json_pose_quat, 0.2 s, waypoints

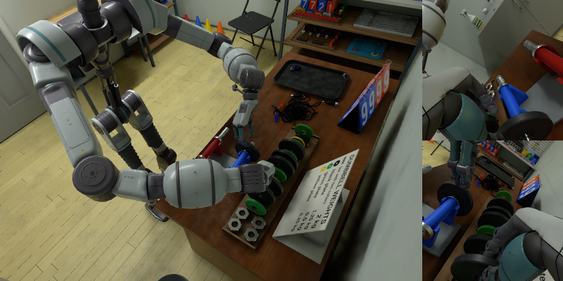R 767 -29 167, 1 1 -100, 2 100 1, 10, tips 22 41 153, 35 70 154, 7 73 154. L 612 146 183, 34 -7 -94, -2 100 -8, 33, tips 22 -31 153, 30 -85 154, 6 -85 154. Base. Camera 990 -550 1090, -42 50 -75, 82 56 -9
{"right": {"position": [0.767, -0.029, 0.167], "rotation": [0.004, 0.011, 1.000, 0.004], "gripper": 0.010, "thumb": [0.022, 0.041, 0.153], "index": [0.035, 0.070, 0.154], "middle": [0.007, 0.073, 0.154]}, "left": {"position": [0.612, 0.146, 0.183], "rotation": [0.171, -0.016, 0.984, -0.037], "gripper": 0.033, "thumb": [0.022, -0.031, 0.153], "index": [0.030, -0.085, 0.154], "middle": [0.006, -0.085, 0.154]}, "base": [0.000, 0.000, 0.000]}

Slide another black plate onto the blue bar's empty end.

{"right": {"position": [0.756, -0.037, 0.220], "rotation": [0.003, 0.012, 1.000, 0.003], "gripper": 0.000, "thumb": [0.026, 0.078, 0.137], "index": [0.029, 0.048, 0.144], "middle": [0.007, 0.060, 0.148]}, "left": {"position": [0.642, 0.166, 0.210], "rotation": [0.169, -0.010, 0.985, -0.031], "index": [0.029, -0.085, 0.154], "middle": [0.006, -0.084, 0.154]}}
